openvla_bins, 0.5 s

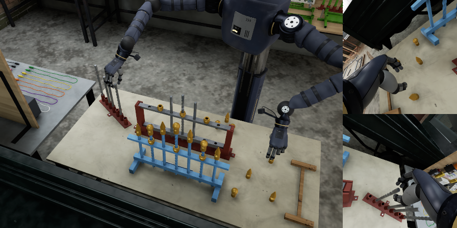R -296 -160 1526, -5 74 67, -73 43 -53, 26, tips 15 26 125, 24 67 125, 6 67 125, -10 40 66, -21 39 59. L 470 181 1372, 1 70 71, 31 -68 66, 40, tips 15 -19 124, 24 -74 125, 6 -74 125, -10 -40 66, -21 -39 59. Base. Camera 1252, -1 -70 -71

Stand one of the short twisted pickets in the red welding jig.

128 138 137 128 128 128 70 128 128 128 128 128 128 128 128 128 128 128 128 128 128 128 128 128 128 128 128 128 107 128 128 128 128 128 128 128 128 128 128 128 128 128 128 128 128 128 128
